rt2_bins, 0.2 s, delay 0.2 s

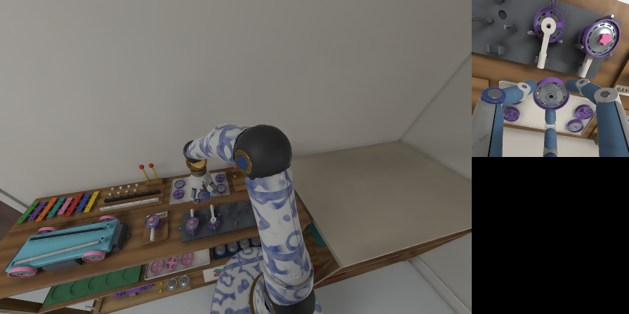R 459 179 893, 0 1 -100, 28 96 1, 50, tips 0 -31 147, 29 17 147, -29 17 147. Base. Camera 22 132 1484, 73 -17 -66, -22 -98 0

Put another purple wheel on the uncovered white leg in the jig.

0 108 121 125 127 128 112 192 128 128 128 129 127 128 128 128 128 128 128 128
